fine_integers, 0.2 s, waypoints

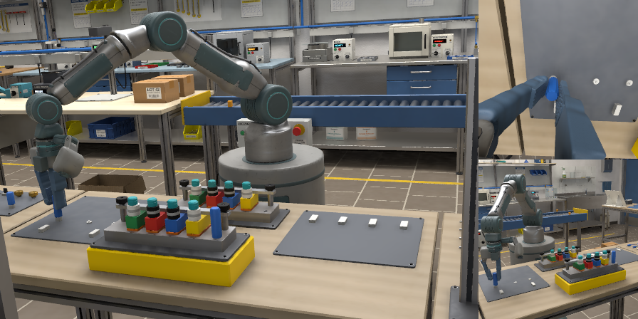R 493 -485 49, -1 0 -100, 40 92 0, 19. Base. Camera 1765 273 496, -95 -20 -25, -19 98 -6
49299,-48455,4910,-6440,-30636,15,1901,0,0,0

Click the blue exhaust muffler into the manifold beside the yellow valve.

49282,-48415,5021,-6448,-30648,20,827,-7,2,0
